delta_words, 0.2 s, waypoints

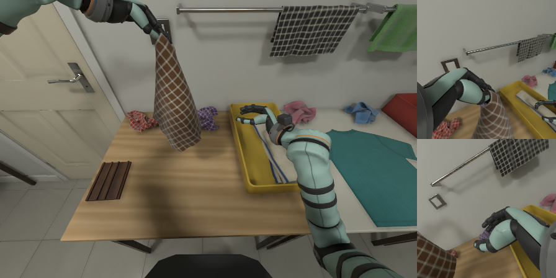R 103 297 369, -88 26 40, 41 0 91, 31, tips 13 17 105, 18 61 106, 3 61 105. L -101 110 398, 65 76 1, -6 6 -100, 0, tips 14 -39 103, 19 -44 106, 4 -34 103. Base. Head 0 40. Camera 558, 0 74 67, 100 0 0

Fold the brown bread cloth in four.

R right 0 close 1t500500500i500500500m500500500 L left 3 down 5 away 6 tipnear 3 ccw 6 tipleft 11 open 1t503471482i496526486m501507494 B500500500 E500502
